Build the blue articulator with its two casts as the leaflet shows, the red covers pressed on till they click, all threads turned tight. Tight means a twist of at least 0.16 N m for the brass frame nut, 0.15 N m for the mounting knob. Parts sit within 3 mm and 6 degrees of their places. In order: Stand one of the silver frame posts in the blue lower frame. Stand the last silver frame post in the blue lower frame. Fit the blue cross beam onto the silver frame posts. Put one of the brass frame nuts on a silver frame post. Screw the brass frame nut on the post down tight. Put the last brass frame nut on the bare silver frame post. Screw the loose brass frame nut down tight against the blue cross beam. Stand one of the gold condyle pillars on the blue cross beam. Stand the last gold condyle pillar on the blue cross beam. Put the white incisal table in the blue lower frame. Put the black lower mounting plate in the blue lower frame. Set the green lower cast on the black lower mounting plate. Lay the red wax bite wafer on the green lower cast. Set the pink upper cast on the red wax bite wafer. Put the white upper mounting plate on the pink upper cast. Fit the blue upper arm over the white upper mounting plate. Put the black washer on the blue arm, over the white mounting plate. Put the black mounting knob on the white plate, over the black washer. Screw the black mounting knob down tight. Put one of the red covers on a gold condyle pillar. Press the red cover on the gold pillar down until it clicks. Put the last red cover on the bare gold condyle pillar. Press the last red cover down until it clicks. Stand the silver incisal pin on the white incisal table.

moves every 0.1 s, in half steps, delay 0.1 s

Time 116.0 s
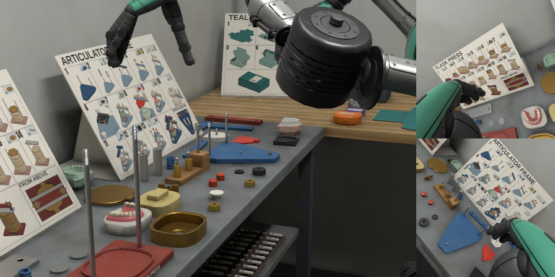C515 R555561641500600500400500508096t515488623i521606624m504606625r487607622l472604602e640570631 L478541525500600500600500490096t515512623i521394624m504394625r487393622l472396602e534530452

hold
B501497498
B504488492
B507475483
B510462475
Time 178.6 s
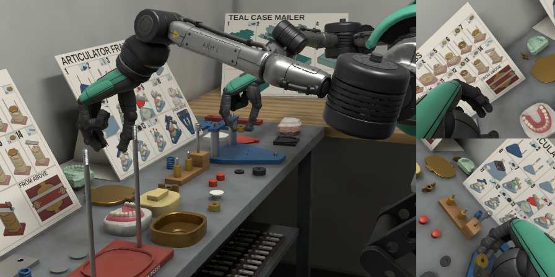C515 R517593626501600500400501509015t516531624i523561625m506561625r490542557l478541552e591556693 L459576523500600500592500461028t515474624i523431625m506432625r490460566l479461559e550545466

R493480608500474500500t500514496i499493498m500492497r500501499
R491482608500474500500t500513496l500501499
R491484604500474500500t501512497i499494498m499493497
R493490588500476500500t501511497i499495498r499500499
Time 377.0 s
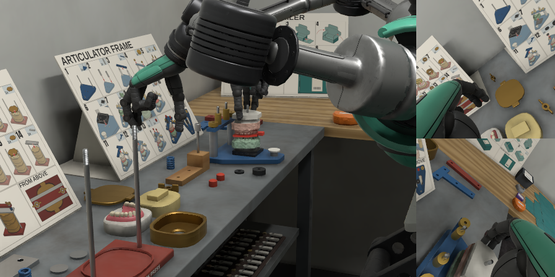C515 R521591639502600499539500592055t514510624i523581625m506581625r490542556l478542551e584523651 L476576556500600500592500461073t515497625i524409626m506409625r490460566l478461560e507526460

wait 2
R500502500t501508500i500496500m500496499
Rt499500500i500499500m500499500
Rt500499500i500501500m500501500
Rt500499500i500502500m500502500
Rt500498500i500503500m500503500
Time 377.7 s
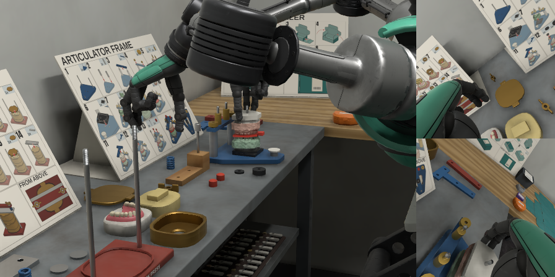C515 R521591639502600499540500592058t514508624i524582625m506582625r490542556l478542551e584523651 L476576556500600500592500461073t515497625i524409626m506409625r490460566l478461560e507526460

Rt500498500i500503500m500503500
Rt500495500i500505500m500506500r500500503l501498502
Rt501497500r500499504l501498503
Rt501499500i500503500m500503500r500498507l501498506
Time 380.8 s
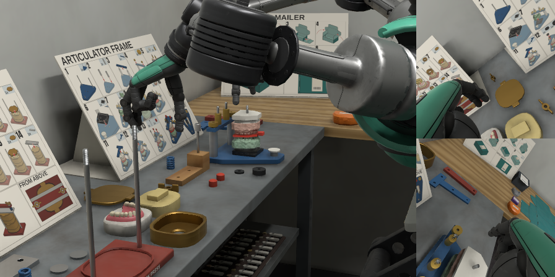C515 R521581639502600499539500592071t515488623i515605624m506544575r490541566l478539559e585520651 L476576556500600500592500461073t515497625i524409626m506409625r490460566l478461560e507526460

R492496551502500502500t500511502i500489502
R487492579502498504500t500515501i500485499
R484492595501496506500t500514497i500486494
R483496603503496506500t500510493i500488488
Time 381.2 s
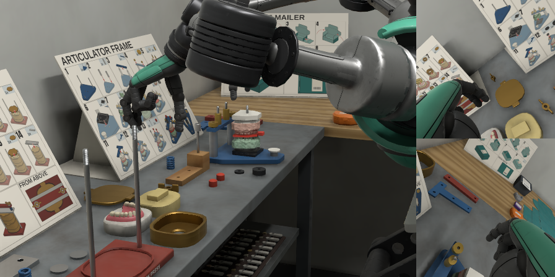C515 R518580654500600499538501592048t515503624i515588623m506544575r490541566l478539559e589521653 L476576556500600500592500461073t515497625i524409626m506409625r490460566l478461560e507527460

R483504603503496506500t500510486i501489484e515510509
R483522601503496506500t501510485i501490488e511514509
R484538597503496506500t501511489i500497494e505520508
R484550595503496506500t500505495i500497499e497526508
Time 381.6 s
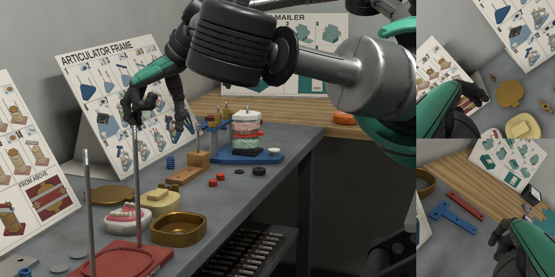C515 R514584675496600501536501593029t516516608i516576607m506544575r490541566l478539559e591524655 L476576556500600500592500461073t515497625i524409626m506409625r490460566l478461560e507527460

R484554593505496506500t500503498i500498500e493536509
R484554593505498506500i500499500e491542509
R484554593503498506500t500504499i500497499m500500498r500500499
R484556591503496506500t500500499i500499500m500500499r500499500
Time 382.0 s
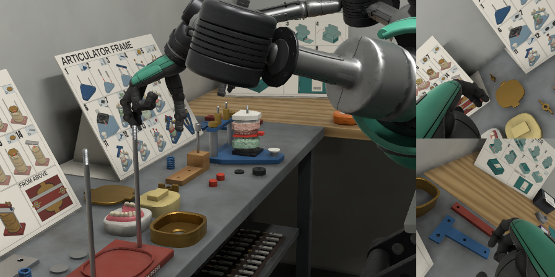C515 R511596694493600502534500594024t516519606i516574607m506544574r490541566l478539559e589532656 L476576556500600500592500461073t515497625i524409626m506409625r490460566l478461560e507527460

R483550587503496508500t500502499i500496499m500500499r500500499
R488548567t501500500i500500501m500500501r500500501
R492542546502498504500i500498500r500500499
R494526522i500502501r500500501
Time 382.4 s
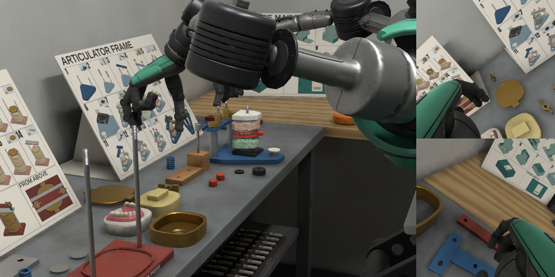C515 R508606709489599503532501595022t517521606i517572608m506544574r490540566l478539559e584539655 L476576556500600500592500461073t515497625i524409626m506409625r490460566l478461560e507527460

Ri500501500
hold
hold
hold
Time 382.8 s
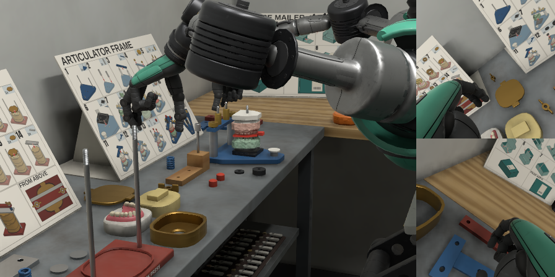C515 R507607710489599504532500595023t517521606i517573608m506544574r490540567l478539559e583540655 L476576556500600500592500461073t515497625i524409626m506409625r490460566l478461560e507527460

hold
Rr500500499
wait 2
R498518500e493502493 Le502490500
R496538500498500502500e487510493
R496542500
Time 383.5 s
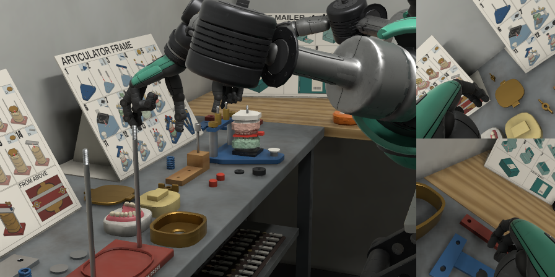C515 R507610710488599503532501595023t517521606i517573608m506544574r490540566l478539559e582540654 L476575556500600500592501461073t515497625i524409626m506409625r490460566l478461560e507526460

R500540500
R498530500
R500528500
R500524500
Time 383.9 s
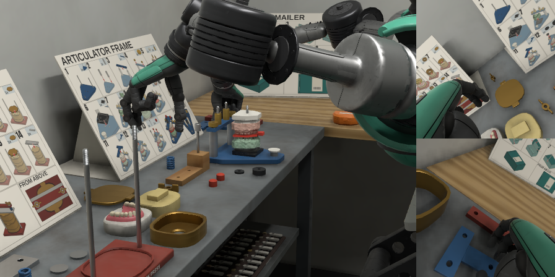C515 R507618710488599503532501595023t517521606i517573608m506544574r490540566l478539559e580544654 L476576556500600500592500461073t515497625i524409626m506409625r490460566l478461560e507526460

R500516500
R500510498
hold
R500500500
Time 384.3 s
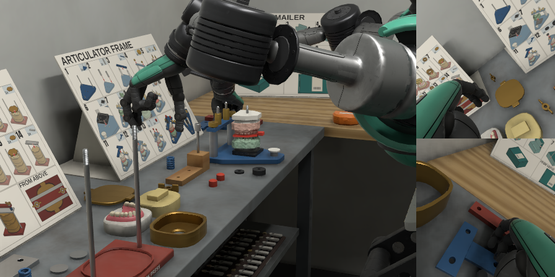C515 R507620710488599503532501595023t517521606i517573608m506544574r490540566l478539559e580545653 L476576556500600500592500461073t515497625i524409626m506409625r490460566l478461560e507526460

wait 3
Rt500505500i500495500
hold
Ri501495500
Rt500502500i501495500
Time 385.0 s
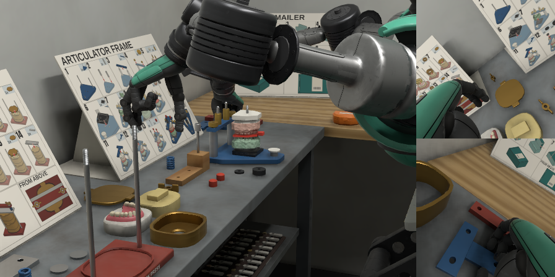C515 R507620710488599503532501595017t517525606i517569608m506544574r490540566l478539559e580545653 L476576556500600500592500461073t515497625i524409626m506409625r490460566l478461560e507526460

Ri501495500
Rt500497500i501495500
Rt500499500i500499499
Rt500504499i500497498m500500498r500500498l500500499
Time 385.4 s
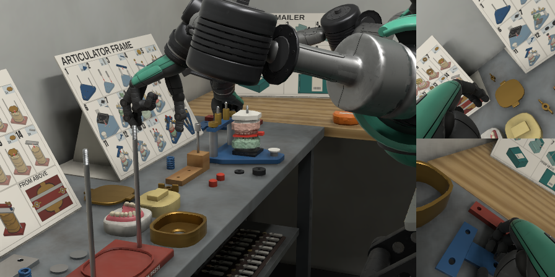C515 R507620710488599503532501595015t517523606i518564608m506544574r490540566l478539559e580545653 L476576556500600500592500461073t515497625i524409626m506409625r490460566l478461560e507526460

R500502498t501509498i501495497m500500497r500500497l501500497
Ri501494497m500500497
R502504500t501509497i501491497m500500497r500500497l501501497
Rm500500497r500500497l501501498
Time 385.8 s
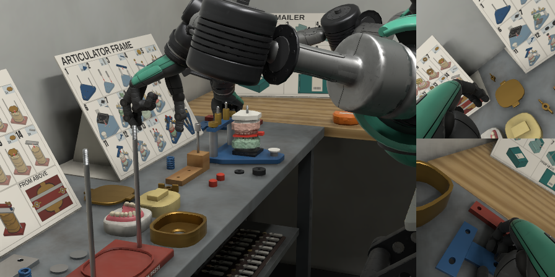C515 R507620710488599503532501595013t517526606i518565607m506544571r490540563l479539556e580545653 L476576555500600500592500461073t515497625i524409626m506409625r490460566l478461560e507526460

Rm500500497l500500498
Rm500500497r500500497l500500498
R502502502
Rm500500497r500501497l500501498
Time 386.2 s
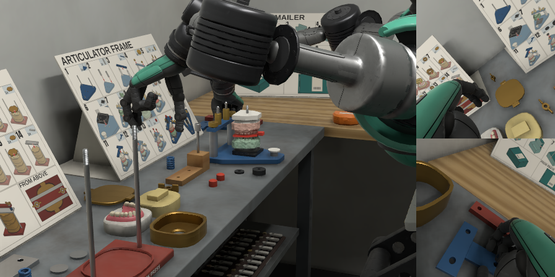C515 R506620710488599503532501595013t517527606i517565608m506544567r490540560l479540554e580545653 L476576555500600500592500461073t515497625i524409626m506409625r490460566l478461560e507526460

hold
Rm500500497r500501498l500501498
R500504500
hold
Rm500501499r500501499l500501499
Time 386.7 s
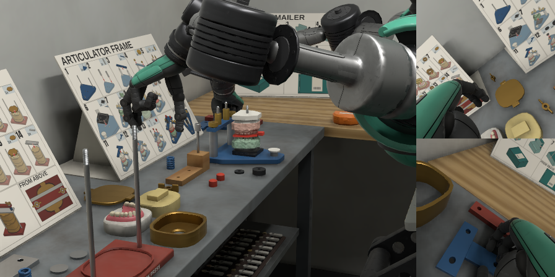C515 R507620710488599503532501595013t517527607i517565608m506544563r490542556l478542551e580545653 L476576555500600500592500461073t515497625i524409626m506409625r490460566l478461560e507526460

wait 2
R500500500r499502499
R500498500
R502490500
R502478500
R500458500
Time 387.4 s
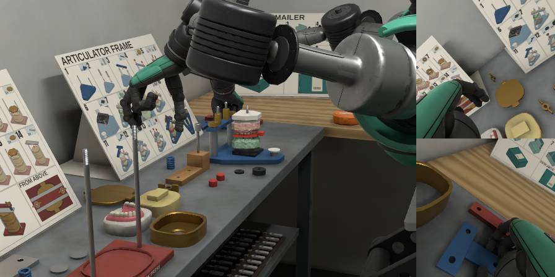C515 R507618710488599503532501595013t518527607i517565608m506545563r490543555l478542550e581544654 L476576556500600500592500461073t515497625i524409626m506409625r490460566l478461560e507526460

R500440498
R502416494
R503402486
R505402470e526452504
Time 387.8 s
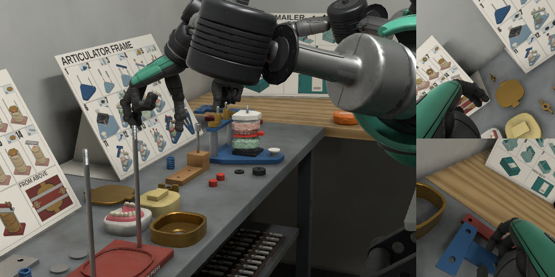C515 R507603708488599503532501595013t518527607i517565608m506545563r490543555l478542550e584538655 L476576556500600500592500461073t515497625i524409626m506409625r490460566l478461560e507526460

R508414453500502500500
R512438427
R514462407500504498500
R515478395500504498500
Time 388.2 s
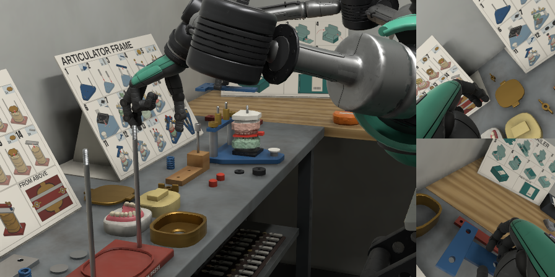C515 R509589695488599504533501594013t518527607i517565608m506545563r490543555l478542550e591531657 L476576556500600500592500461073t515497625i524409626m506409625r490460566l478461560e507526460

R515484391500504500500e516480499
R517486389498504500500
R517486389498504498500
R517486389498504498500
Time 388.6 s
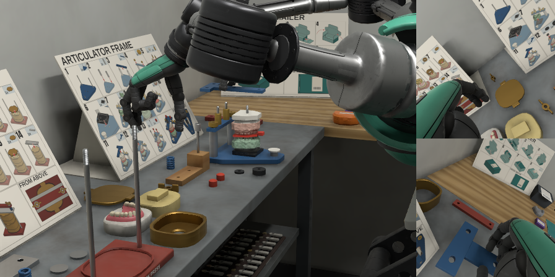C515 R513586672488599504536500593013t518527607i517565608m506545563r490543555l478542550e593528657 L476576556500600500592500461073t515497625i524409626m506409625r490460566l478461560e507526460

R515488389500504500500e487484491
R515490389500504500500
R517492393498504498500t499508496
R514496407
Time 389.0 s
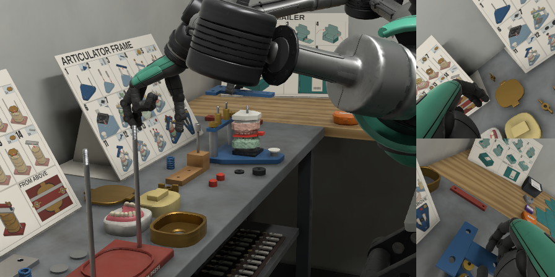C515 R516584650488599505539500592013t518527607i517565608m506545563r490543555l478542550e590525655 L476576556500600500592500461073t515497625i524409626m506409625r490460566l478461560e507526460

R510502429498502498500
R507504460
R503502484
hold
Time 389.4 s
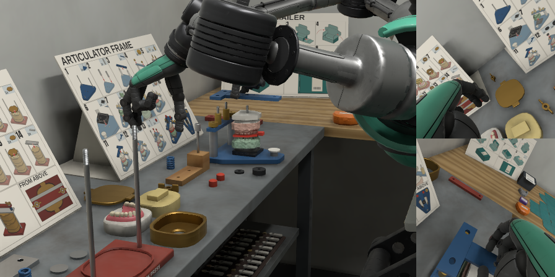C515 R518584640489599505539500592013t517527607i517565608m506545563r490543555l478542550e587525653 L476576556500600500592500461073t515497625i524409626m506409625r490460566l478461560e507526460

R500500500
hold
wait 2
R500500500
R502506500500502502500
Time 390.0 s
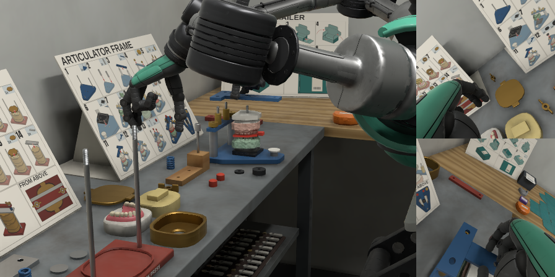C515 R518584640489599505539500592013t517527607i517565608m506545563r490543555l478542550e587525653 L476576556500600500592500461073t515497625i524409626m506409625r490460566l478461560e507526460

R502508498502504502500
R502510498
R502510498
R502510500e500500500
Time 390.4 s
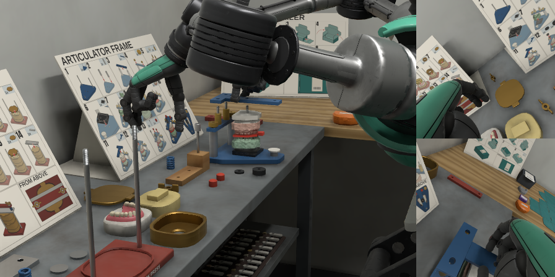C515 R518586640488599506541500591013t517527607i517565608m506545563r490543555l478542550e587526653 L476576556500600500592500461073t515497625i524409626m506409625r490460566l478461560e507526460

R502510500e498496498
R500506500500502502500
R500506500
R500504500500500500500
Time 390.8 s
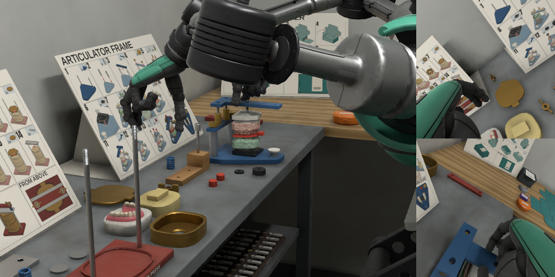C515 R518588640487599506542500591013t517527607i517565608m506545563r490543555l478542550e586525653 L476576556500600500592500461073t515497625i524409626m506409625r490460566l478461560e507526460

R500506500
R500508498
R502510498
R502510500
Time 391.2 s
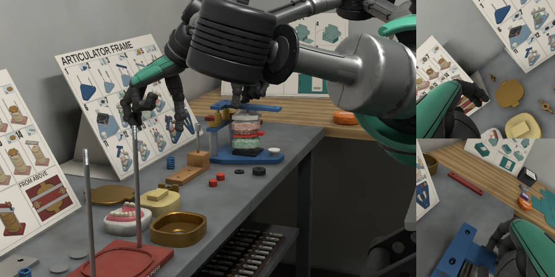C515 R518590640488599506541500591013t517527607i517565608m506545563r490543555l478542550e586526653 L476576556500600500592500461073t515497625i524409626m506409625r490460566l478461560e507526460

R500510500
R500510500
R500508500
R500506500
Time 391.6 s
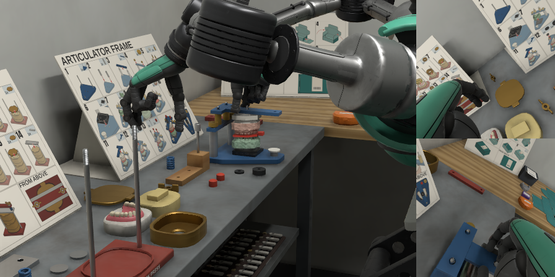C515 R518592640488599506541500591013t517527607i517566608m506545563r490543555l478542550e586527653 L476576556500600500592500461073t515497625i524409626m506409625r490460566l478461560e507526460

hold
R500498500
hold
hold
